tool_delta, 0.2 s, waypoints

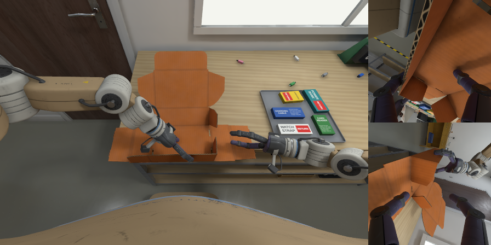R 173 499 240, -93 21 30, -26 -96 -13, 84, tips 0 -51 146, 0 50 147. L -4 542 220, 51 86 -7, -46 34 82, 93, tips 0 58 145, 0 -52 146. Base. Head 0 58. Camera 1400, 0 85 52, 100 0 0

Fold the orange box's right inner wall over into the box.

R526492457501500513499t500501500i500500500 L513499510506503493485t500497500i500502500 B500500500 E501499
